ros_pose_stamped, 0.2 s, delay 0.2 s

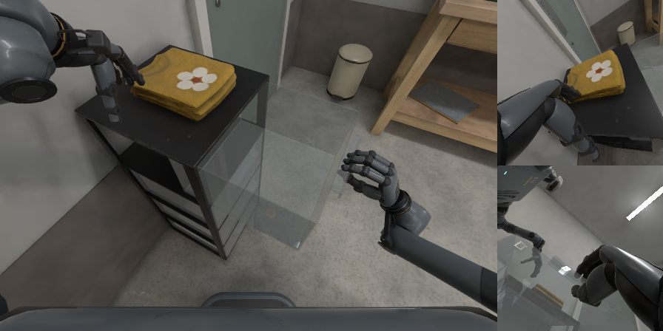R 415 -225 851, 48 88 2, -4 0 100, 14, tips 17 32 122, 25 63 124, 6 63 124, -14 62 121. L 480 239 1003, -1 -1 -100, -100 -1 1, 96, tips 17 13 122, 29 -106 123, 6 -107 125, -18 -107 121. Base. Head 0 55. Camera 122 0 1285, 57 0 -82, 0 -100 0
right_pose: {position: {x: 0.4146, y: -0.2252, z: 0.8507}, orientation: {x: 0.161, y: 0.681, z: 0.689, w: 0.187}}
right_gripper: {position: 0.0137}
right_thumb: {thumb_x: 0.0172, thumb_y: 0.0324, thumb_z: 0.1225}
right_index: {index_x: 0.0249, index_y: 0.0626, index_z: 0.1238}
right_middle: {middle_x: 0.0056, middle_y: 0.0625, middle_z: 0.1238}
right_ring: {ring_x: -0.0139, ring_y: 0.0621, ring_z: 0.1210}
left_pose: {position: {x: 0.4804, y: 0.2387, z: 1.0027}, orientation: {x: 0.709, y: -0.705, z: 0.000, w: 0.006}}
left_gripper: {position: 0.0960}
left_thumb: {thumb_x: 0.0169, thumb_y: 0.0126, thumb_z: 0.1220}
left_index: {index_x: 0.0291, index_y: -0.1060, index_z: 0.1235}
left_middle: {middle_x: 0.0056, middle_y: -0.1069, middle_z: 0.1246}
left_ring: {ring_x: -0.0180, ring_y: -0.1070, ring_z: 0.1210}
base: {forward: 0.0000, left: 0.0000, turn_left: 0.000}
head: {pan: 0.001, tilt: 0.959}

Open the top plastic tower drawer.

right_pose: {position: {x: 0.4147, y: -0.2254, z: 0.8506}, orientation: {x: 0.162, y: 0.683, z: 0.687, w: 0.186}}
right_gripper: {position: 0.0157}
right_thumb: {thumb_x: 0.0172, thumb_y: 0.0314, thumb_z: 0.1224}
right_index: {index_x: 0.0249, index_y: 0.0636, index_z: 0.1238}
right_middle: {middle_x: 0.0056, middle_y: 0.0635, middle_z: 0.1238}
right_ring: {ring_x: -0.0139, ring_y: 0.0631, ring_z: 0.1210}
left_pose: {position: {x: 0.4805, y: 0.2384, z: 1.0030}, orientation: {x: 0.709, y: -0.705, z: 0.000, w: 0.006}}
base: {forward: 0.0000, left: 0.0000, turn_left: 0.001}
head: {pan: 0.003, tilt: 0.959}
